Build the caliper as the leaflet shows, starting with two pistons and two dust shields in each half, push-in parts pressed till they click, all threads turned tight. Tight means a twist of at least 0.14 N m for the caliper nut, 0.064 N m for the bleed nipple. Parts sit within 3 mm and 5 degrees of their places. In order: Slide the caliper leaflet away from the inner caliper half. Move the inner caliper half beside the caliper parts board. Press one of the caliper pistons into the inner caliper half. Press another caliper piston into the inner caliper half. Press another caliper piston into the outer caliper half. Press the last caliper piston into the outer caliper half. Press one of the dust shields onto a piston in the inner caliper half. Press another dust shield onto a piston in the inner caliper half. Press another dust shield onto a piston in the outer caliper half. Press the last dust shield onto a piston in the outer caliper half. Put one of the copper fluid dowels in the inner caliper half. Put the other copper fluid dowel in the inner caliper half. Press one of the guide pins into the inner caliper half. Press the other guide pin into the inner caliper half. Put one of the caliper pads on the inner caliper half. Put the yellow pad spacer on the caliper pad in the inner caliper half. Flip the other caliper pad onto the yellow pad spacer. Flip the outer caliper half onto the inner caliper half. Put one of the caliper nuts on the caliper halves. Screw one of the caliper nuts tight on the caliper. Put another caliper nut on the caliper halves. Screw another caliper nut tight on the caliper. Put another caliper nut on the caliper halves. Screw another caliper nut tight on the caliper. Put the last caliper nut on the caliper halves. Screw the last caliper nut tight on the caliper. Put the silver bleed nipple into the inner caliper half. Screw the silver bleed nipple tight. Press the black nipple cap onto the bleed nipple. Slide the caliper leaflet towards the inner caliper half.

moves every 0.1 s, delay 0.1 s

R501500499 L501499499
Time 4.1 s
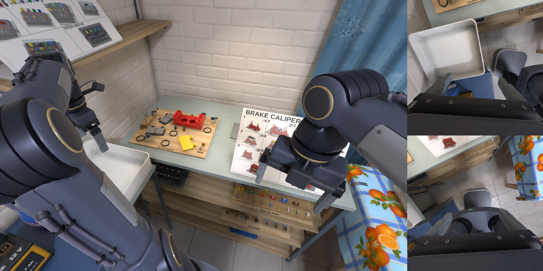C542 R545587301500600500581500442110e566532225 L415599355500600500581500442110e451534286 E534542

R506500494 L509501498
R515502486500501500500 L521503498500502500500
R527503477 L535504497500503500500
R536505470500502500500 L545506497500503500500
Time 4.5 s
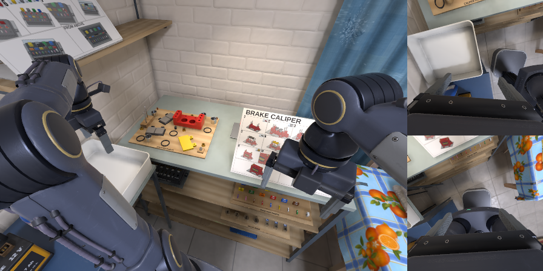C542 R550588296500600500581500441110e569533220 L422600355500600500580500440110e452534282 E534542

R541506466500502500500 L551508497500504500500
R542506465500502500500 L553509497500504500500
R543506464500502500500 L555509497501504500500
R542506464500502500500 L555508496500504500500
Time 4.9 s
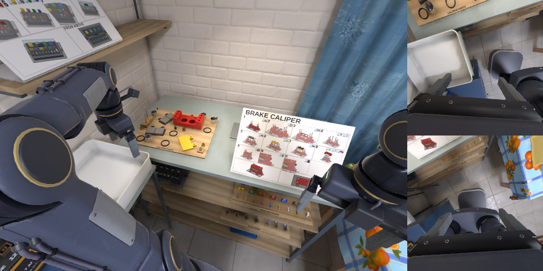C542 R569591280500600500579500438110e576536204 L446604353499600500576501435110e452533277 E534542

R543506464500502500500 L556509497500504499500
R543506464500502499500 L556509497500504499500
R543506464500502499500 L555509497500504499500
R543506464499502500500 L555509497500504500500
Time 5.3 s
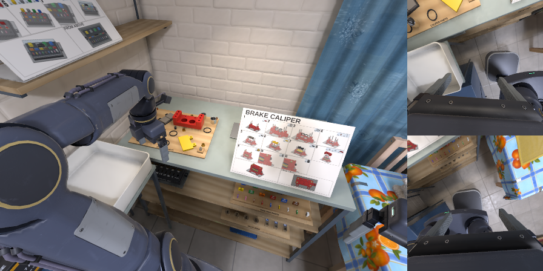C542 R584593267500600501577500437110e579541189 L467608352500600500573500432110e449534277 E534542

R541506466499502500500e503513473 L554510498500504500500
R541506467500502500500e503513475 L556510498500505499500
R535505471500502499500 L555509498500505499500
R528504476 L555509497500504499500
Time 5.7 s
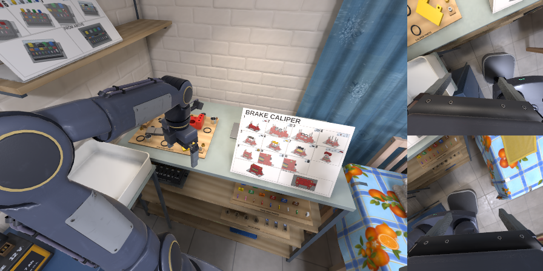C542 R602596252500600500575501434110e579546178 L492612351499600500568500426110e447535288 E534542

R517502485 L552509498500504499500
L551509498500504499500
L545508498500503500500
R499500500 L537506498501502500500
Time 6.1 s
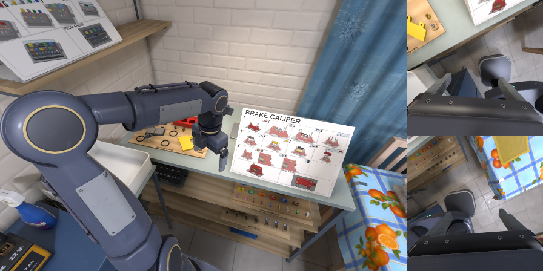C542 R605597249500600500575500434110e578547176 L512616349499600500564500423110e449539304 E534542

L524504499501502499500e505508523
L510501499e501505511
Le500502502
L499499499
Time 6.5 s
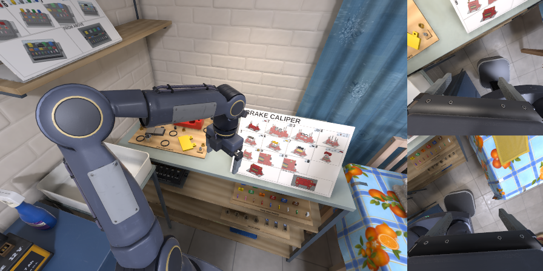C542 R605597249500600500575500434110e578547176 L517617349500600500563500422110e451541310 E534542

hold
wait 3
R499499499 L498499499
hold
hold
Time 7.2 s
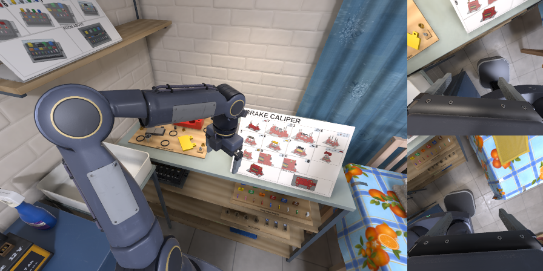C542 R605597249500600500575500434110e578547176 L517616349500600500563500422110e451540310 E534542

hold
B501501500
B506504503
R499499500 B515511508
B525519514
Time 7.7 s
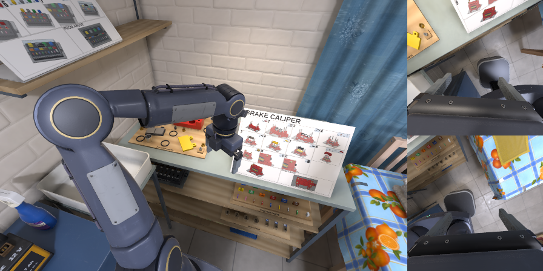C541 R605597249500600500575500434110e579548178 L517616349500600501563500422110e450540312 E534542

L499501503499500500500 B535527518
B543532522
L499501502 B548536525
B551539528
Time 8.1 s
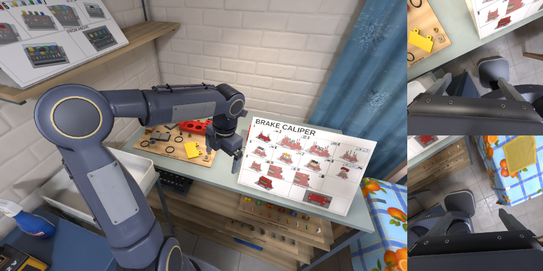C542 R605596249500600500575500434110e579547180 L516616349500600500563500422110e450541313 E534542

B553541529
B553541528
B552540527
B547536525
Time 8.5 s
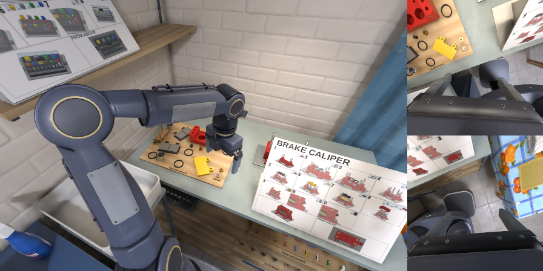C542 R605596249500600500575500434110e578547176 L516617349500600500563500422110e451540310 E534542

B540530522
B531523517
B523517512
B513510506
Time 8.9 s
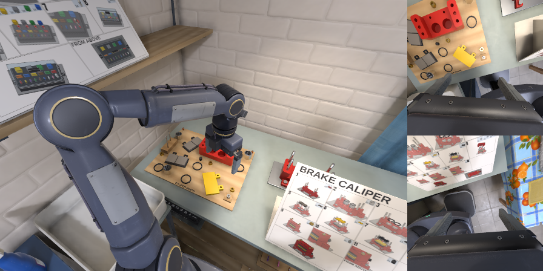C542 R605596248500600500575500434110e578548175 L516616349500600500563500422110e451540309 E534542

hold
hold
hold
hold
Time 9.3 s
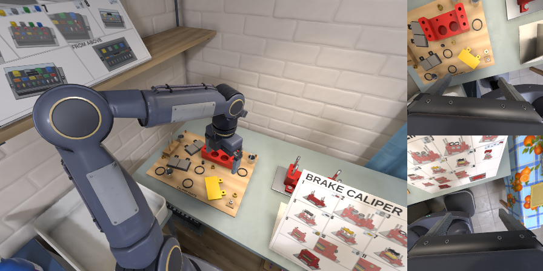C542 R605596249500600500575500434110e578548176 L516616349500600500563500422110e451540310 E534542

hold
hold
hold
E498501
E482507
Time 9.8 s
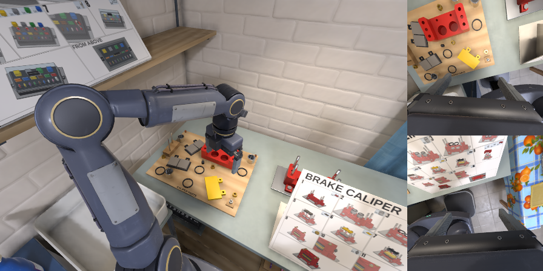C542 R605596249500600500575500434110e579547176 L516616349500600500563500423110e451540310 E534542

E454517
E427527
E414531
E426527
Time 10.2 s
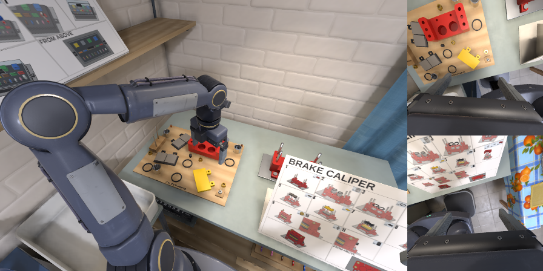C546 R600595269500600500586500449110e587546192 L494615351500600500576500435110e437539301 E524546

hold
hold
hold
hold
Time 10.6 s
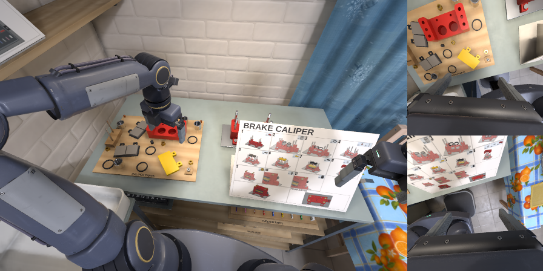C550 R590594290500600500595500468110e593545212 L470614349500600500588500452110e424538288 E512550

hold
hold
hold
L504499500498494497460
L510498500496488494460
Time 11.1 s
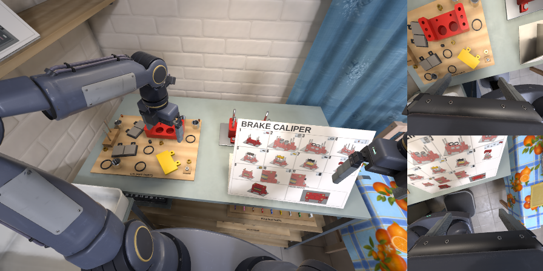C550 R589594290500600500595500468110e593545213 L471613349503600498590497457107e424538288 E512550

L515498500493482491460
L519497501491477489460
L521497502491474488460
L522497502491474488465
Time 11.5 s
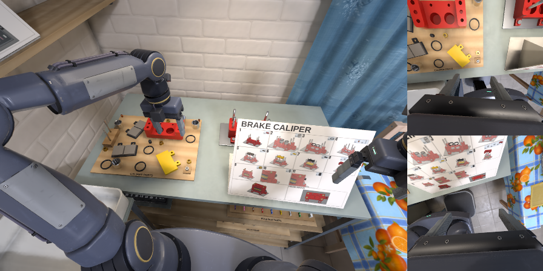C550 R589594290500600500595500468110e593545212 L479613349520597490597479490050e423539292 E512550

L523496502490473487500
L523496503490474487500
L522496503488474488500
L521496502486476489500
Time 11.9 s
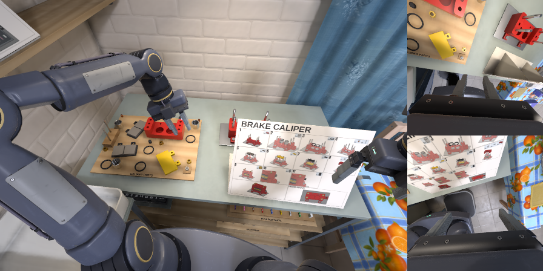C550 R589594290500600500595500468110e593545213 L487611350538591486591466526036e423541295 E512550

L521495501483477490500
L521495501481478491500
L521495502481479491500
L521495502481479490500
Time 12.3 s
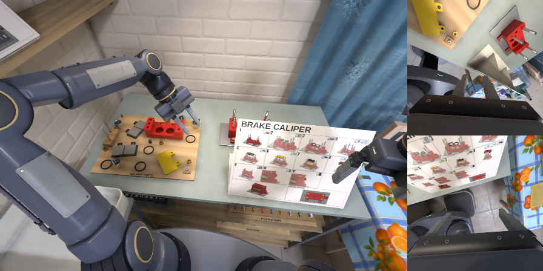C550 R589594290500600500595500468110e593545212 L497609351557579477569469565036e423543300 E512550

L521495503480479490500e495508511
L521495502480479490500
L521494503479481491500
L521494502477483492500
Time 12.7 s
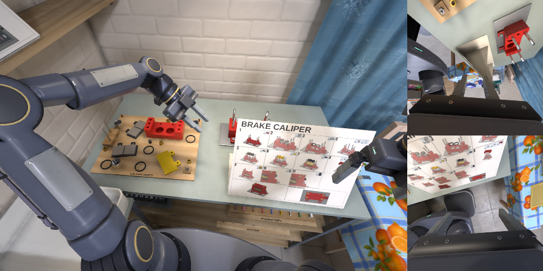C550 R589594290500600500595500468110e593545212 L505608352572565475546482587036e422546305 E512550

L520494502475485492500
L520494502474487493500
L520494502473487493500
L520494502473487492500
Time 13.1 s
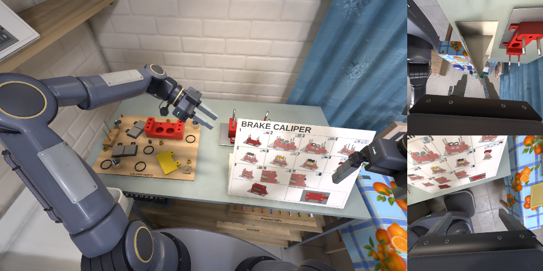C550 R589594290500600500595500468110e593545212 L514605354582548469528514595036e423550312 E512550

L520493502473487492500
L519494502475488493500
L519497500481491495500
L518499499488495496500
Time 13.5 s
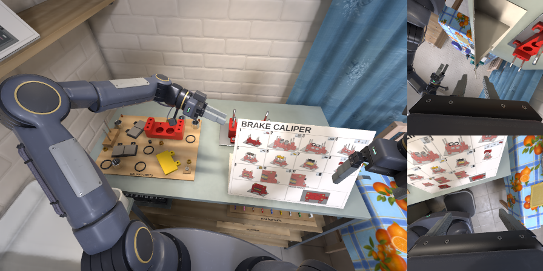C550 R589594290500600500595500468110e593545212 L522604354591529470515545588036e423554317 E512550

L512500498494498498500
hold
hold
hold
L507501496
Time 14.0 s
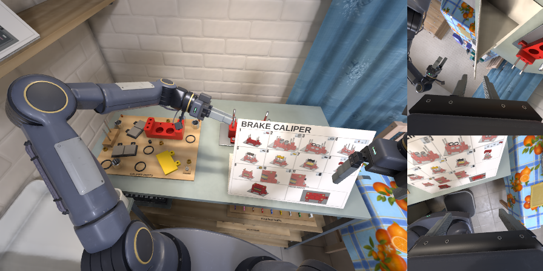C550 R589594290500600500595500468110e593545212 L525604354592526470514549586036e424555318 E512550

L515503494e502504506
L521505492
L522506493501499500500
L522506492
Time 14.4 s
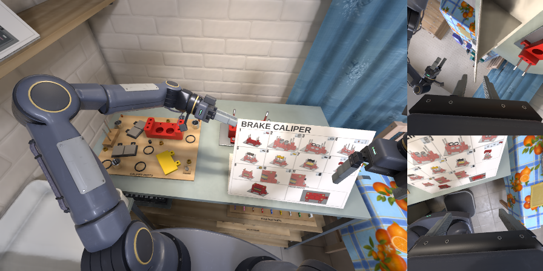C550 R589594290500600500595500468110e593545212 L531606352592526470514549586036e426557321 E512550

L518504493
L510502496
hold
hold
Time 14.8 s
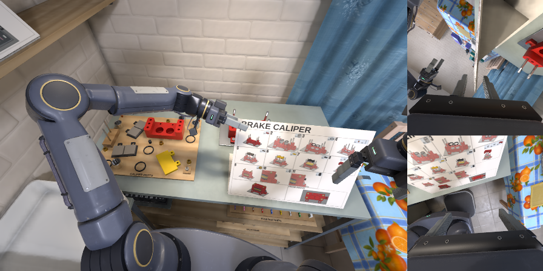C550 R589594290500600500595500468110e593545212 L537607350592526471513549586036e428557323 E512550

L499499499500500499464
hold
L499500499
hold
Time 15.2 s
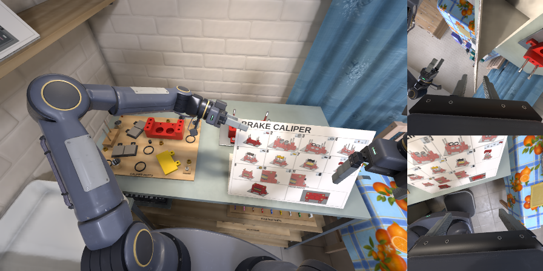C550 R589594290500600500595500468110e593545212 L537607350592525471514549586023e428558323 E512550

hold
hold
hold
hold
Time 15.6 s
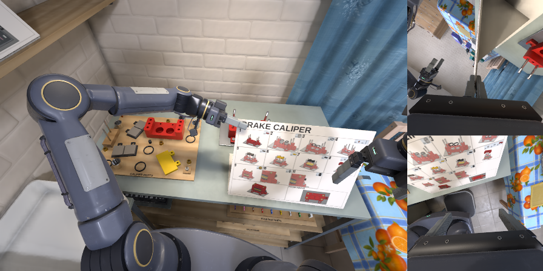C550 R589594290500600500595500468110e593545212 L537607350592525471513549586003e428558323 E512550

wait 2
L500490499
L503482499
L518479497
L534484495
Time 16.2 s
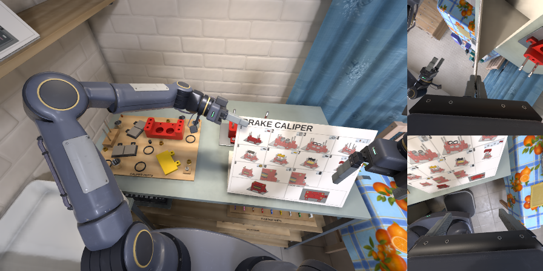C550 R589594290500600500595500468110e593545212 L540603350592528471513548587003e430555321 E512550

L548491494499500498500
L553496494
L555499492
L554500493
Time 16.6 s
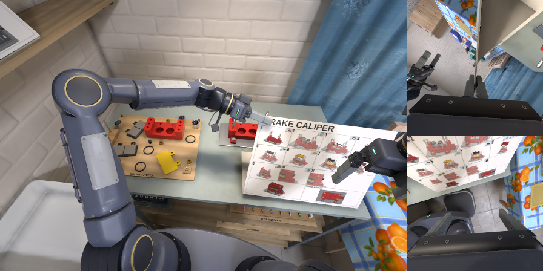C550 R589594290500600500595500468110e593545212 L561601347592526471514549586006e443557327 E512550

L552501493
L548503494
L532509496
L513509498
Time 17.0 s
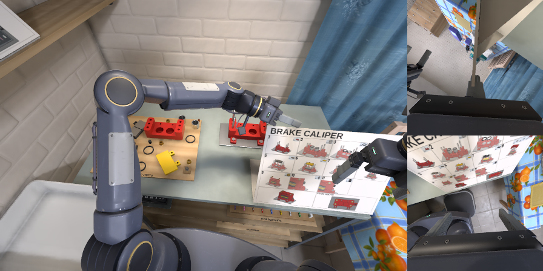C550 R589594290500600500595500468110e593545212 L579602344592526471514549586000e457561332 E512550

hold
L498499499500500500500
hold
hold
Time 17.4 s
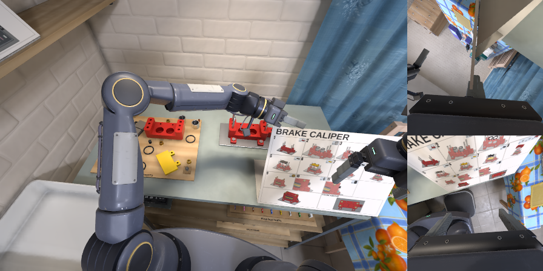C550 R589594290500600500595500468110e593545212 L580601344592525471514549586000e457562332 E512550

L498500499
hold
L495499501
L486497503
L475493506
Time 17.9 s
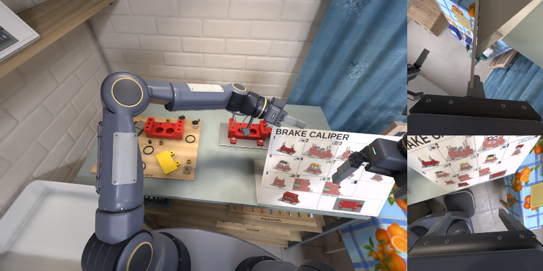C550 R589594290500600500595500468110e593545212 L578601345592525471514549586000e456561331 E512550

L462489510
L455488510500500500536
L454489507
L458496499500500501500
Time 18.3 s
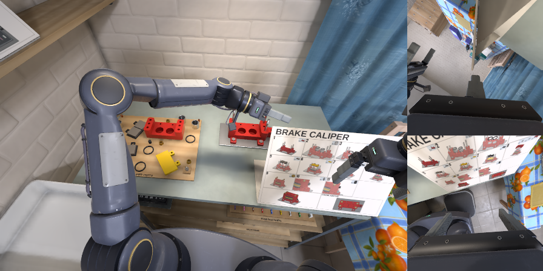C550 R589594290500600500595500468110e593545212 L564598349592525471514549586000e444557327 E512550

L461510492
L469520488500499501500
L485519489
L499511492
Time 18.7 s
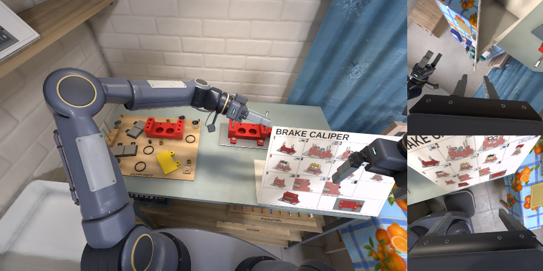C550 R589594290500600500595500468110e593545212 L550602346592526472512549586036e436555323 E512550

hold
hold
hold
L507501497
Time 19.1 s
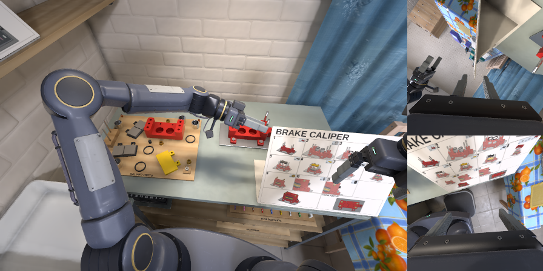C550 R589594290500600500595500468110e593545212 L550604345592526472512549586036e436555324 E512550

L515503495
L522505493
L524506492
L523505492
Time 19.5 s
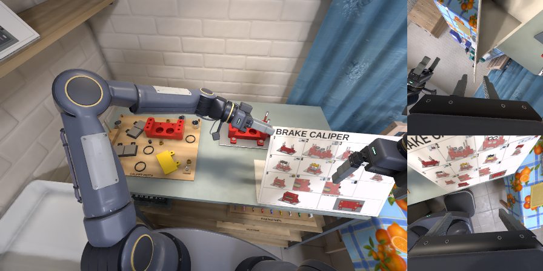C550 R589594290500600500595500468110e593545212 L558606343592527472512549586036e441557327 E512550

L518504494
L510502496
hold
hold
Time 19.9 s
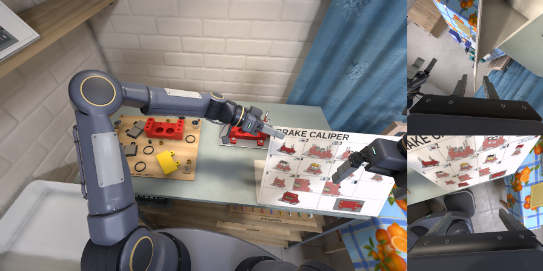C550 R589594290500600500595500468110e593545212 L564607341592527472512549586036e444559329 E512550

L498499499500500499464
hold
hold
hold
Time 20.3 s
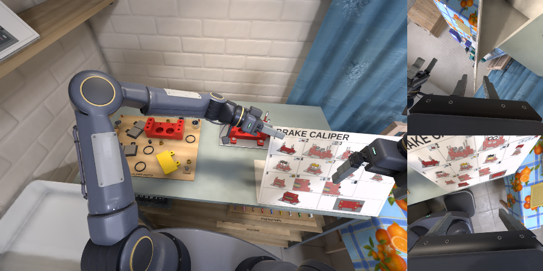C550 R589594290500600500595500468110e593545212 L563607341593526472512549586017e444559329 E512550

hold
hold
hold
hold
L503495500
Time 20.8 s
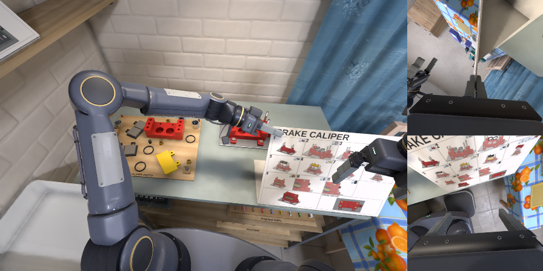C550 R589594290500600500595500468110e593545212 L563607341593526472512549586003e444559329 E512550

L509491500501501500500
L519492501
L528496502501500499500
L532500504
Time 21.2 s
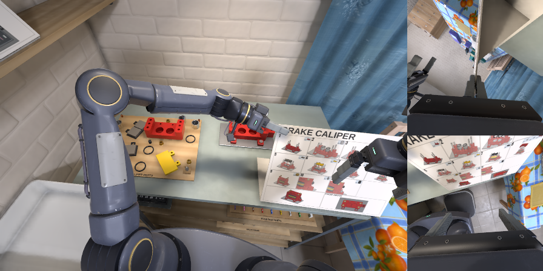C550 R589594290500600500595500468110e593545212 L572606342592527471513548587003e451559330 E512550

L530500504501500499500
L522504503
L511508501
L503508501
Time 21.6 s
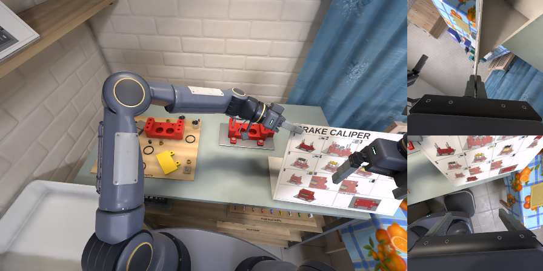C550 R589594290500600500595500468110e593545212 L580607343592526471514549586003e459563333 E512550

L500503499
L500502498
hold
L500503499502500500527
hold
